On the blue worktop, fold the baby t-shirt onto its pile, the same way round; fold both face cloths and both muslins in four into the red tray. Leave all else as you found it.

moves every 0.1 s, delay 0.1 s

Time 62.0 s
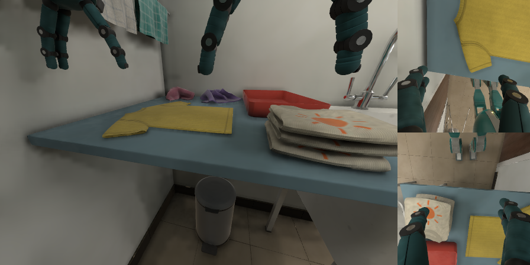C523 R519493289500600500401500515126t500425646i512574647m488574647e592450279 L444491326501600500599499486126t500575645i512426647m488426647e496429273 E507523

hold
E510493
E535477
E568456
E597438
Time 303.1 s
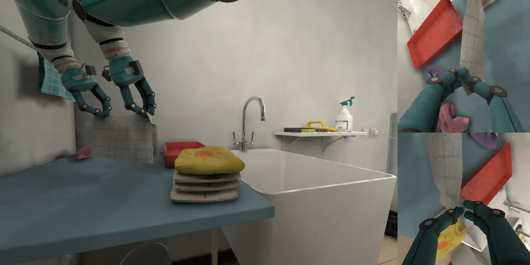C503 R460489347524585548530447579000t500491645i512507647m488508647e508455279 L420490363545585527468543416000t500505643i512500645m488493646e440444289 E497503

hold
R500500500
hold
hold
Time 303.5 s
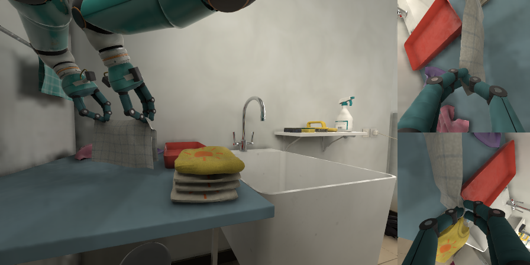C503 R460492347524585547532448579000t500491645i512507647m488508647e508456280 L419492363545585526467544417000t500505643i512500645m488493646e440446290 E497503

hold
hold
hold
hold
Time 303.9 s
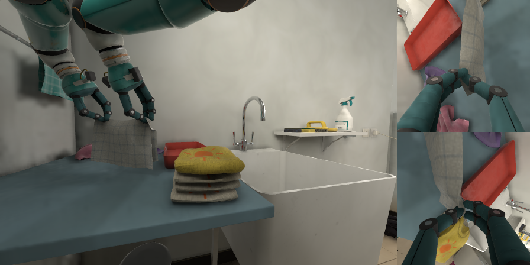C503 R460492347524585547532448579000t500491645i512507647m488508647e508456280 L419492363545585526467544416000t500505643i512500645m488493646e440446290 E497503

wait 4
L499500500e497493497
Le493486495
Le493485494
Le492488496
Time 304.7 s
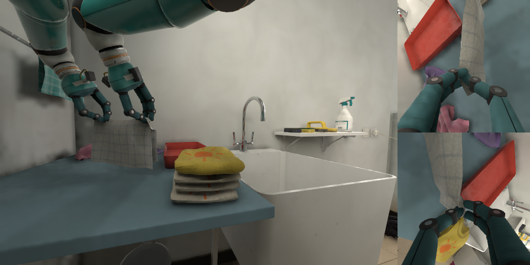C503 R460493347524585547532448579000t500491645i512507647m488508647e508456280 L419492363545585527467544417000t500505643i512500645m488493646e438442288 E497503

Le492489496
hold
hold
hold
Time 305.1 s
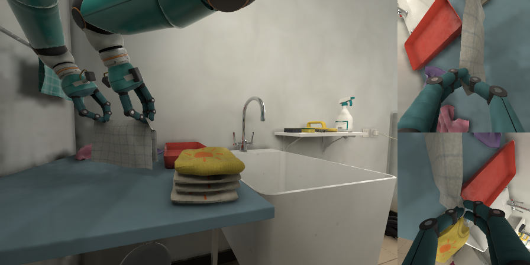C503 R460493347524585547532448579000t500491645i512507647m488508647e508457280 L419493363545585526467544417000t500505643i512500645m488493646e436439287 E497503

hold
R500500500 L500501500
R500504499499500501500 L500505499499500500500
R500510499498500502500 L500509499498500500500
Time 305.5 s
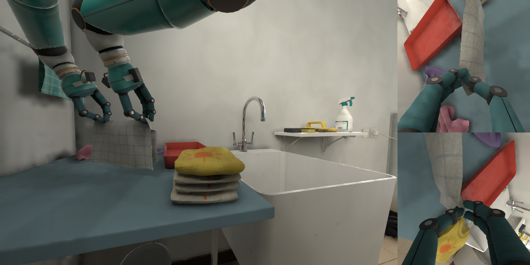C503 R460493347524585547532448579000t500491645i512507647m488508647e508456280 L419493363545585526467544416000t500505643i512500645m488493646e436439287 E497503

R500514498498499503500e512503511 L499514499498501499500
R499515496497499504500 L498516497497501499500e500515506
R498515492497499504500 L497514492496501500500
R496513488497498504500 L496512488496501500500
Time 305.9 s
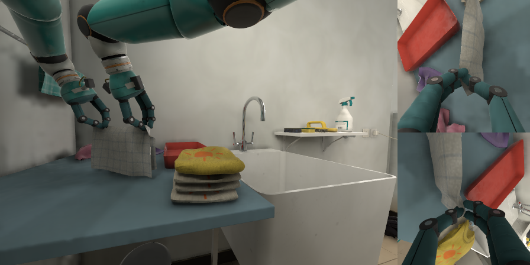C503 R459499346519588544533452581000t500491645i512507647m488508647e512458283 L419499362546586522466540415000t500505643i512500645m488493646e436443289 E497503

R495509485498498504500 L494509485496501500500
R494510482498499504500 L493510482496501500500
R494511483498499503500 L494510483497500500500
R494511484498499502500 L494510485498500500500
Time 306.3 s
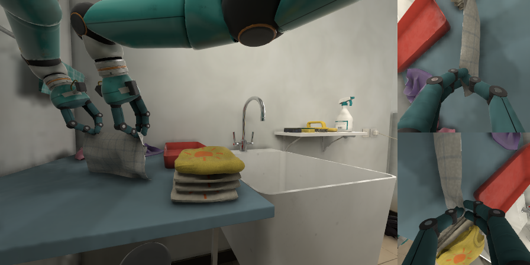C503 R457503339513590542534456583000t500491645i512507647m488508647e518461288 L416503355546587517465535413000t500505643i512500645m488493646e437444289 E497503

R494511484 L494510485498500500500e502494497
R494510484498500501500 L494511484e502493497
R494510485 L494510484499500501500e504496499
R495512485498500502500 L495512485498500501500e505500500
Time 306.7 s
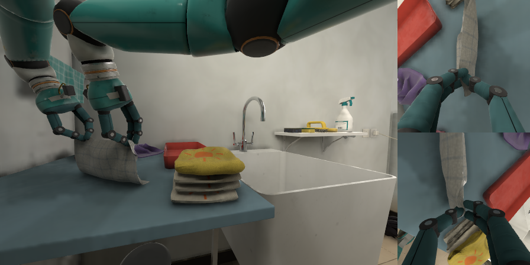C503 R454508331511591540534459585000t500491645i512507647m488508647e519465289 L413509347546588515465533412000t500505643i512500645m488493646e439442289 E497503

R495511485499499502500 L495510486
R494511485499499501500 L495511485498500500500
R494512485499500501500 L494511485
R494513486 L494512486499501501500
